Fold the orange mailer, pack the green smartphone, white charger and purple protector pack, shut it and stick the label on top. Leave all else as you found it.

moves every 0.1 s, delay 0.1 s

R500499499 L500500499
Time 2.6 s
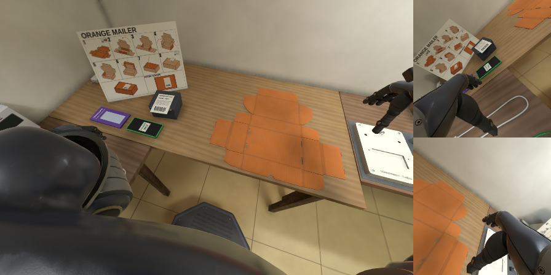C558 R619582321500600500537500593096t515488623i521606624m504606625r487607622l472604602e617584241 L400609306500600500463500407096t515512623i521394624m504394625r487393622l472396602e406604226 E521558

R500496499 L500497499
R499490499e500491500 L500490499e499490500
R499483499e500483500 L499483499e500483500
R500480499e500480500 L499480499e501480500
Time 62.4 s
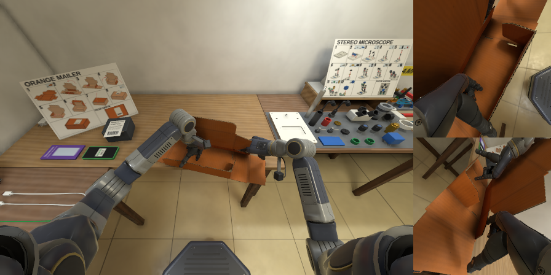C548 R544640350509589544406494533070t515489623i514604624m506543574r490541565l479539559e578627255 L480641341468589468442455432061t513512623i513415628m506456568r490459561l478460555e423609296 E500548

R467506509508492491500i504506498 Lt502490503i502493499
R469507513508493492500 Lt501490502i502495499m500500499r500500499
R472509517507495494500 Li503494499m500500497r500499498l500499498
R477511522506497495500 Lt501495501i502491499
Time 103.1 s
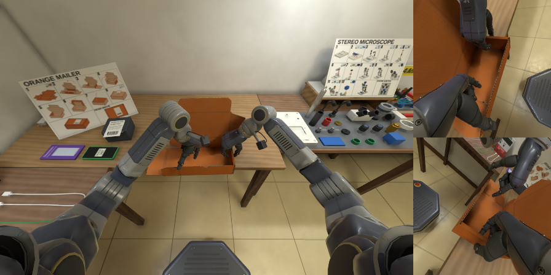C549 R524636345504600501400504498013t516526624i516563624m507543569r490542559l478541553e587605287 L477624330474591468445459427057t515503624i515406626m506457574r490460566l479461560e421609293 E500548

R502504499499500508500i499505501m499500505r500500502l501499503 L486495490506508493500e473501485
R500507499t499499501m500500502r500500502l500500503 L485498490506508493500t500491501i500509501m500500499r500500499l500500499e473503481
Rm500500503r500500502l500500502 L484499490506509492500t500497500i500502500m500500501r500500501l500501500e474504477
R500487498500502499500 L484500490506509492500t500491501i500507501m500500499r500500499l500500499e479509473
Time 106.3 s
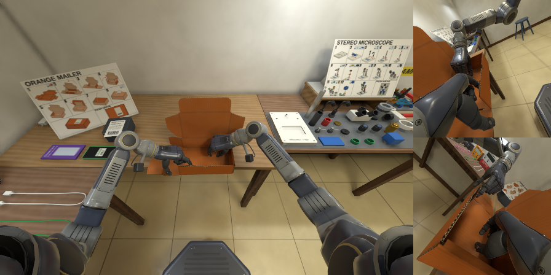C548 R507645352480597515402480499009t515530624i516565625m506543575r490540566l478539560e580614283 L465638334521598495405519474052t515498624i514406625m506457574r490460566l478461559e408622265 E500548

Rt502487502 L471498520512504502500i501500500
L466499514510504501500i501501500
L465500508507504500500
Rt502487501 L478500504504503500500
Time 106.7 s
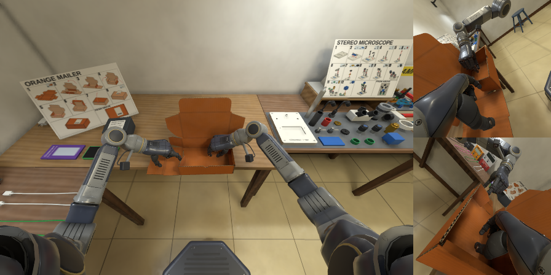C548 R507645352480597515402480499010t515529624i516565625m506543575r490540566l478539560e580614283 L452638339520598507404521482051t515498624i515407625m506457574r490460566l478461559e405620265 E500548

Rt502487501 L492500502
Rt502487502
hold
Rt502486503
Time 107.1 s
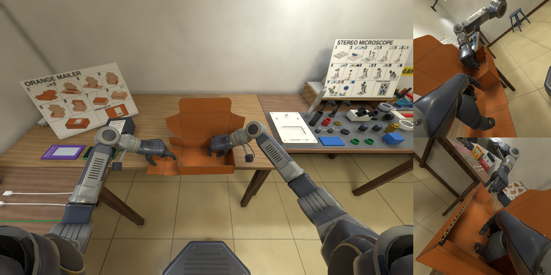C548 R506645352480597515402480499010t515529624i516565625m506543575r490540566l478539560e580614283 L451638339520598508404521482051t515498624i515407625m506457574r490460566l478461559e404620264 E500548

hold
L501501501
hold
L501501501
Rt502485503 L501500501
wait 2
L485503504500494502500t500507500i500494500
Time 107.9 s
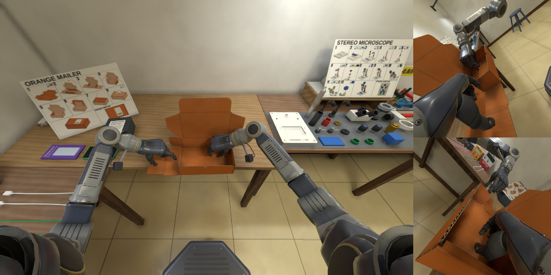C548 R506645352480597515402480499010t515529624i516565625m506543575r490540566l478539560e580614283 L451638340520598508404521482051t515498624i515407625m506457574r490460566l478461559e404620265 E500548

Rt502485502 L469505508500487505500t500513499i500489499e494499490
L463506509500485506500i500489499e493498489
Rt502484502 L465505510499486506500e494498493
L473505518498488505500e493494505
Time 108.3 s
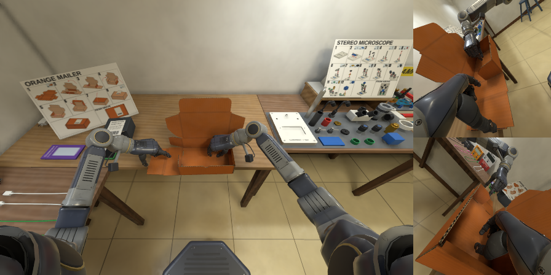C548 R506645352480597515402480499011t515528624i516565625m506543575r490540566l478539560e580614283 L438640343512599510407515466070t515511623i515395624m506457574r490460566l478461559e402619261 E500548

L482506528496490503500e492488518
L493506537494493501500e493482532
Rt503485502 L501505544493496500500e497477542
L505504547493497499500e502473547
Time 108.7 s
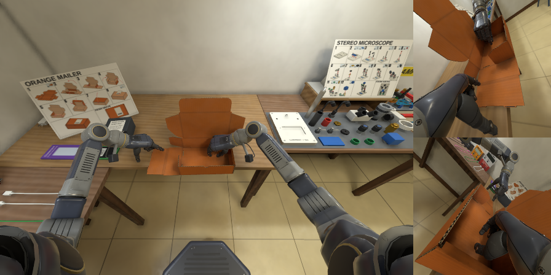C548 R506645352480597515402480499011t515528624i516565625m506543575r490540566l478539560e580614283 L432643358507600503412508452071t515511623i515395624m506457574r490460566l478461559e399612274 E500548

L508504543493498499500
L518503526493500499500
L526502507493502498500
L518502490494502498500
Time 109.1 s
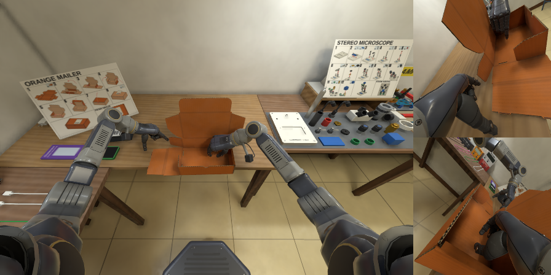C548 R506645351480597515402480499011t515528624i516565625m506543575r490540566l478539560e580614283 L439644369510599491413504452071t515511623i515395624m506457574r490460566l478461559e404603289 E500548

L504502479497502499500
L499502473502503501500
L501500472506504503500
Rt502485502 L504500475510504504500i500501500
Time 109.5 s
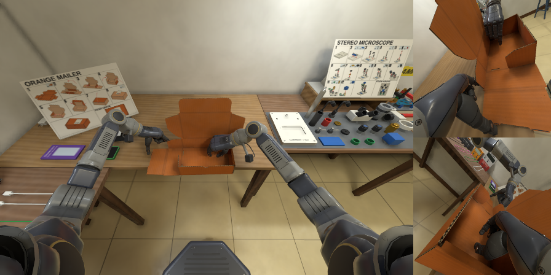C548 R506645351480597515402480499011t515528624i516565625m506543575r490540566l478539560e580614283 L440644360509599491411504455071t515511623i515395624m506457574r490460566l478461559e402610280 E500548

L507500478513503504500e499519467
Rt502486502 L510500481515504504500
L512499484516504505500
L514499487516505505500
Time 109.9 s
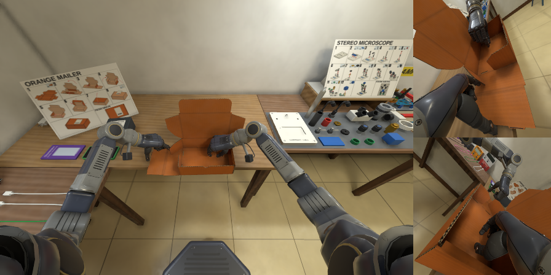C548 R506645352480597515402480499011t515528624i516565625m506543575r490540566l478539560e580614283 L443644352503599512408507461070t515511623i515396624m506457574r490460566l478461559e403619265 E500548

L515498490515506505500
Rt502486503 L517499493514508506500
L518499496513509506500i501499500
L521500500512509506500
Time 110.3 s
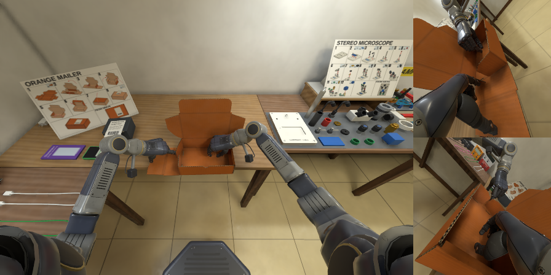C548 R506645352480597515402480499011t515529624i516565625m506543575r490540566l478539560e580614283 L449643348497594534404507472070t515511623i515396624m506457574r490460566l478461559e409624258 E500548

L523501503511509507500i501500499
L524502506510508507500i501501500
L524502510509506506500i501501500e502500506
L523503515509504504500i500501501e500499510
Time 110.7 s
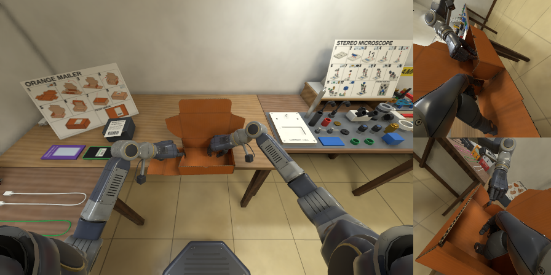C548 R506645352480597515402480499010t515529625i516565625m506543575r490540566l478539560e580614283 L459643350493586550401501484069t515511623i516398624m506457574r490460566l478461559e411626259 E500548

L519504519508504502500i500502501e501498512
L515503522507503500500i500503501e501497514
Rt503485502 L511502522506502500500i500503501
L506501514i499503500
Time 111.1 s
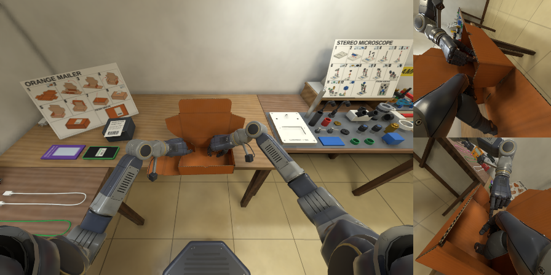C548 R506645352480597515402480499010t515529625i516565625m506543575r490540566l478539560e580614283 L467644359494580560401500490067t515511623i516401626m506457574r490460566l478461559e411624265 E500548

Rt503485501 L500500503500500500500i499502500
L486495486494500497500
L471489473489499494500t500491501i499505501
Rt502484502 L460484476489499492500t500490501i500505500
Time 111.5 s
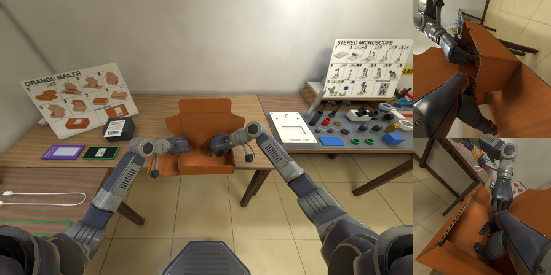C548 R506645351480597515402480499010t515529623i516565625m506543575r490540566l478539560e579614283 L463642357496583556401502490066t515511623i515404626m506457574r490460566l478461559e409624261 E500548

L458483486492500491500i500503500
L473489494496500494500t500496500i500499499
Rt503485503 L490496499t500490501i500506500m500500499r500500499
Rt503486503 Lt500497500i500500499m500499500r500500501
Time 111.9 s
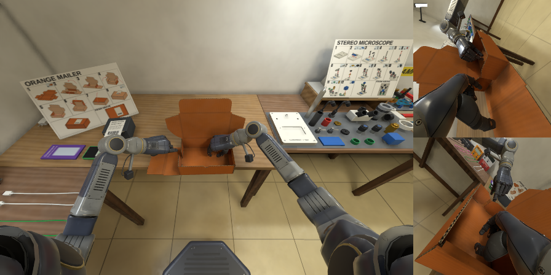C548 R506645352480597515402480499012t515528623i516565625m506543575r490540566l478539560e580614283 L451637351505587549401511489054t516501624i515408626m506457574r490460566l478461559e406623258 E500548

L501501500m500499500
Rt503486503 Li500497500m500500501r500500501
hold
Rt503486503 L497500498
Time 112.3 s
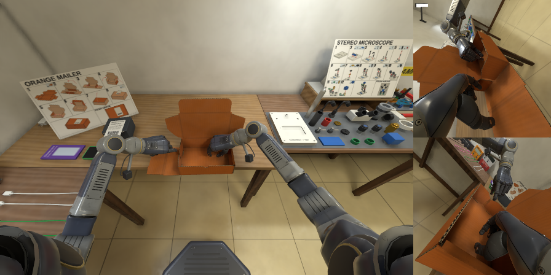C548 R506645352480597515402480499011t515529624i516565625m506543575r490540566l478539560e580614283 L450637351504587548401511489051t516498624i515408625m506456575r490460566l478461559e406623258 E500548

L484501483504500501500
L471502467508499502500e521517454
L465502460510499503500
L465502459511499503500e556521461
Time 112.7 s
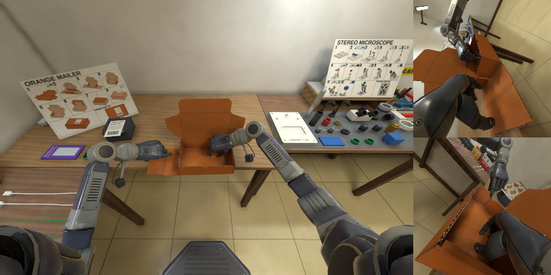C548 R507645352480597515402480499010t515529624i516565625m506543575r490540566l478539560e580614283 L441637342502583556401510489051t516498624i515408626m506456575r490460566l478461559e415629243 E500548

L466505460511499504500e580521480
L469509462512498504500e589512501
L478523467512498504500e585501513
L487535475511499504500e567494512
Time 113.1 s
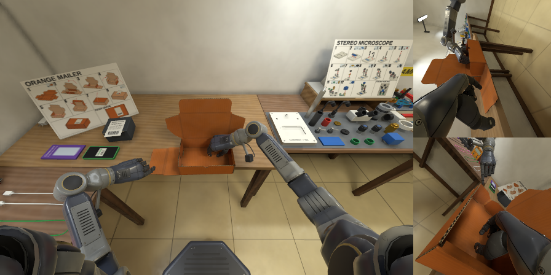C548 R506645352480597515402480499010t515529624i516565625m506543575r490540566l478539560e580614283 L427639325497570571401508488051t516498624i515408626m506456575r490460566l478461559e452634241 E500548

L496542491506500503500e532495501
L498539509e502500492
L500520521e483503492
Rt503485502 L501497525
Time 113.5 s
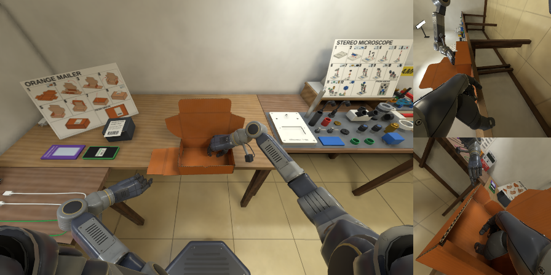C548 R506645352480597515402480499010t515529624i516565625m506543575r490540566l478539560e580614283 L425655324495564577401506488051t516498624i515408626m506456575r490460566l478461559e457633239 E500548

L504476517
L507462506
L511458503499504497500
L515460505497508494500
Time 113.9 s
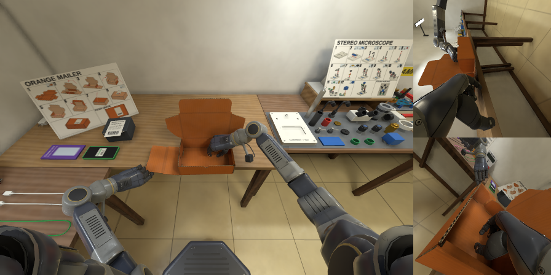C548 R506645352480597515402480499010t515529624i516565625m506543575r490540566l478539560e579614283 L428641330497565576401507490051t516498624i516409626m506456575r490460566l478461559e447635239 E500548

L518465507494510492500i499499499
L520472507492512490500e448495510
L521478507491513489500
L521483507491512489500
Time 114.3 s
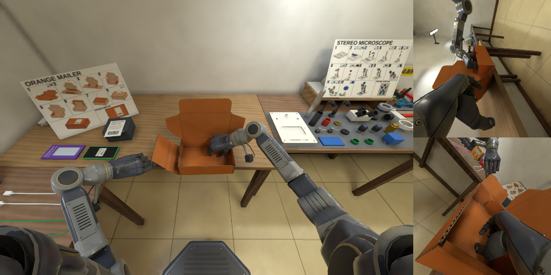C548 R506645352480597515402480499011t515529624i516565625m506543575r490540566l478539560e580614283 L436629332516571568402518504051t515498624i515409625m506456575r490460566l478461559e426633244 E500548

L524488507490511489500i499498500
L525493506489510489500
L525496506488509489500i499498500
L525497506487509489500i499498500
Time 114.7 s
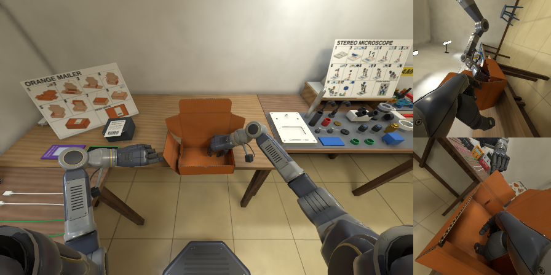C548 R506645352480597515402480499011t515529624i516565625m506543575r490540566l478539560e580614283 L447624334538577551408535515051t515498624i515409625m506456575r490460566l478461559e416629252 E500548

L522500508487508489500
L519503511487507489500
L517505513486506489500
Rt504486502 L517506513485505490500i500499500
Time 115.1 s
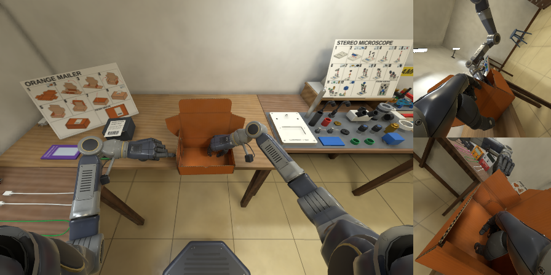C548 R506645352480597515402480499011t515528624i516565625m506543575r490540566l478539560e580614283 L458625337558577527418555516051t515498624i514408625m506456575r490460566l478461559e412625261 E500548

L516508513485503491500
L515509513484501492500t500498500i501501500
L513509512485501493500t500494500i501503500m500500499r500500499
L512509511487500494500t500488501i501510501m500500497r500500497l500500498
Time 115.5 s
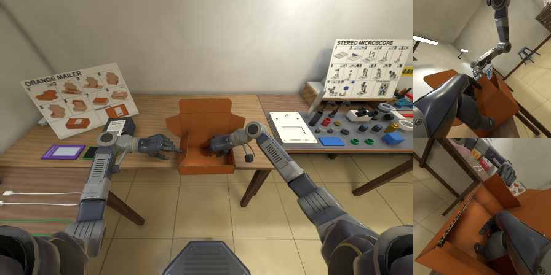C548 R506645352480597515402480499011t515528624i516565625m506543575r490540566l478539560e580614283 L464628341568573506427568504049t516496624i515409626m506456575r490460566l478461559e412622269 E500548

L510507509492500497500t501478499i501520499
L507504506497500500500t501478498i501522498m500500497r500500497l501499497
L505503504t501479496i501524496m500500497r500500497
L505503504500499502500t499514501i499490500m500500503r500500502l500500502
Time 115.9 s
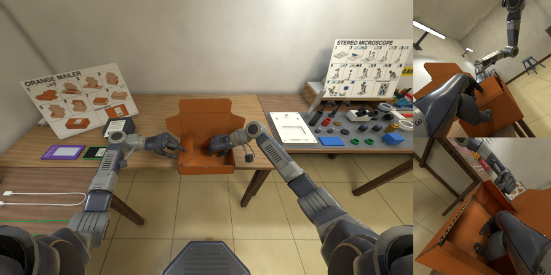C548 R506645352480597515402480499011t515529624i516565625m506543575r490540566l478539560e580614283 L467629343570571500429570499019t516475623i516426625m506456571r490460563l479460556e413621272 E500548

Li499482501r500500502l500500502
Lt498523502i498477501r500499503
Lt499508500i499487499m500500501r500500502l500500501
Rt503487503
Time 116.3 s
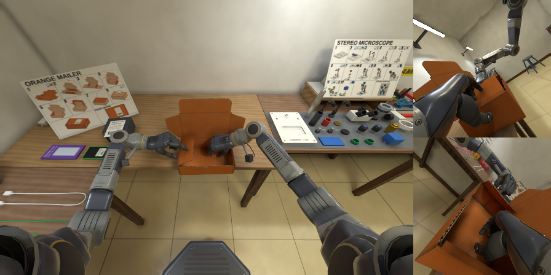C548 R506645352480597515402480499011t515529624i516565625m506543575r490540566l478539560e580614283 L468630344570572501428570499046t515493625i514409625m506456575r490460565l479460558e413621273 E500548

Lt500498500i500498500
L501501501t500496500i500505501l500501501
L503502503i501507501
L505502504500500502500i501512501
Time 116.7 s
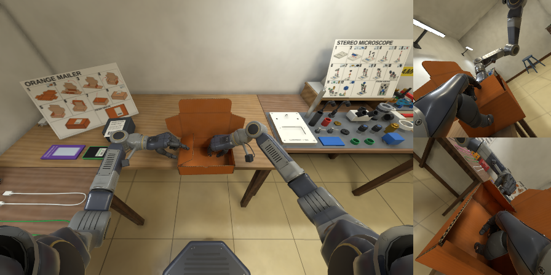C548 R506645352480597515402480499010t515529624i516565625m506543575r490540566l478539560e580614283 L468630344570572501428570499043t515491625i514408625m506456575r490460566l478461559e413621273 E500548

L506503504500500507500t500497500i500505500e495496503
Rt503486502 L506504502500500512500i500509500
L506504502500500516500i500504500
L507504502499500518500t500498500i500505500
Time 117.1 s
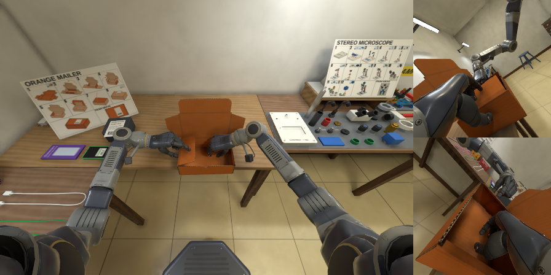C548 R506645352480597515402480499010t515529624i516565625m506543575r490540566l478539560e580614283 L471631345557582501418557499036t515487625i515416626m506456575r490460566l478461560e411619275 E500548

Rt503485502 L506505501499499519500t501498500i500504500
L505505500500499519500t501497500i500505500
L504506500500500519500t500497500
L504506501499500519500t500497500i500505500
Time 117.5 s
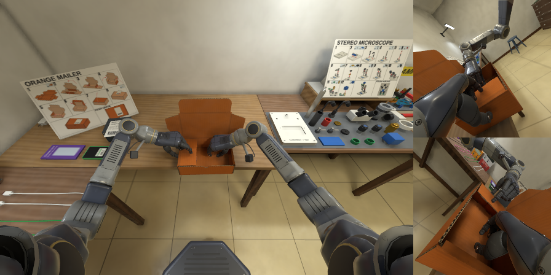C548 R506645352480597515402480499010t515529624i516565625m506543575r490540566l478539560e580614283 L472634345532595501405532499032t515485625i515420626m506456575r490460566l478461560e409615279 E500548

L503507501499500519500t500496500i500499500e494485515
L503507501500500519500t500494499i500507499m500500499r500500499l501500499
L502508500500500519500m500500498r500499498
L502510500499500519500t500494499i500508499m500500497l500499498
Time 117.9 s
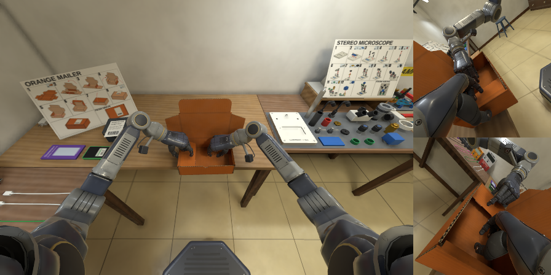C548 R506645352480597515402480499011t515529624i516565625m506543575r490540566l478539560e580614283 L472636346507600500400507499026t515481624i515423625m506456574r490460566l479461559e407609286 E500548

L501509501499500519500t500494499i500506500r500499498
L500508501500500519500t500494499
L499509500500500519500t500493499i500503500
L499509500499500519500i500503500
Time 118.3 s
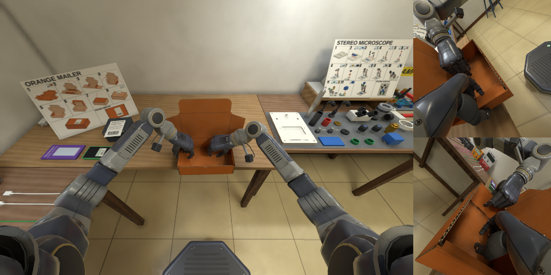C548 R506645352480597515402480499010t515529624i516565625m506543575r490540566l478539560e580614283 L471639346478598500402478498018t515476623i515430625m506457571r490459564l478460558e410604294 E500548

L499509500499500520500t500495500i500504500
L499508500499500517500t500495500i500505500m500500499r500500499l501500499e510486517
L499505500499500510500t501494499i501505499
Lt501490498i501507499
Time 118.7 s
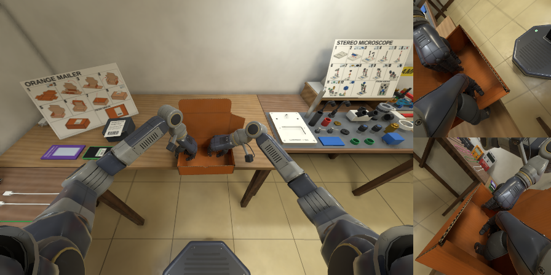C548 R506645352480597515402480499010t515529624i516565625m506543575r490540566l478539560e579614283 L470641346455589500411455499020t515478624i515430625m506457571r490459563l479460557e413598300 E500548

Lt501488498i501507499m500500499
Lt500489498r499500499
hold
Lt500489498i501509499l500500499
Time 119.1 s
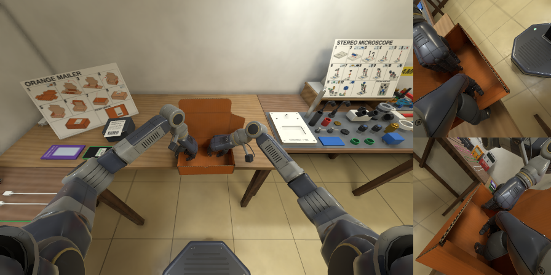C548 R506645352480597515402480499010t515529624i516565625m506543575r490540566l478539560e580614283 L470641346455590500410455499018t515476624i515430624m506457570r490459562l479460556e413598300 E500548

Lt501488498i502511499r500500499
L497505500500500502500t501486497i502512498m500500499
L496504500500500500500
L495503500499500497500t501485497i502514497
L495502500499500496500i502516496r500499499l500500499
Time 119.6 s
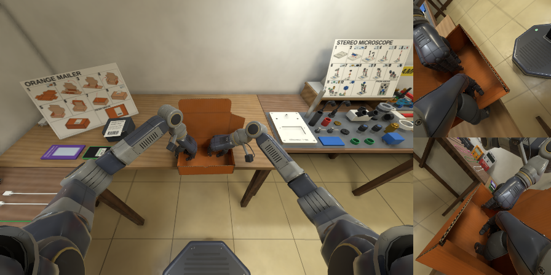C548 R506645352480597515402480499010t515529624i516565625m506543575r490540566l478539560e579614283 L469641346460592500408460498014t516472623i516429625m506457569r490459562l479460556e412599298 E500548

L495502499500500496500t500488497i502518496m500500499
L495501499500500495500
L496501500500500495500t501487497i502520495r500500499
L496501500t502486496i503522493
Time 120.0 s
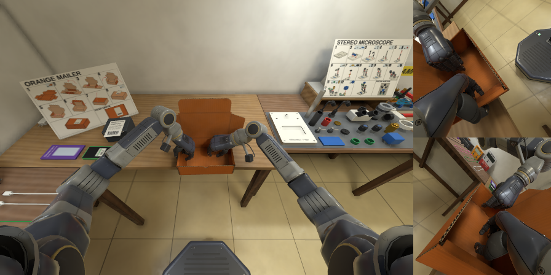C548 R506645351480597515402480499010t515529624i516565625m506543575r490540566l478539560e579614283 L469641345467595500405467498010t515469623i515431625m506457568r490459561l478460555e409602295 E500548

Lt502485496i504523493m500499499
Rt503484503 Lt502484495i504525492l501499499
Lt502484495i504526491r500499499
Lt502482494i503527490m500500499
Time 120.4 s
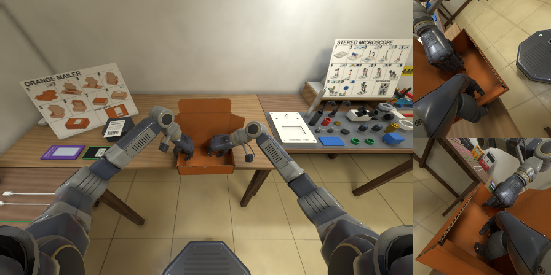C548 R506645351480597515402480499010t515529624i516565625m506543575r490540566l478539560e579614283 L468641345467595500405467498007t516467622i517434625m506456567r490459560l479459554e409602295 E500548

Lt502481493i503526490
Lt502480493r500500499l500500499
Rt502484502 Lt503479492i503521491m500500499
Lt502486495i501511496
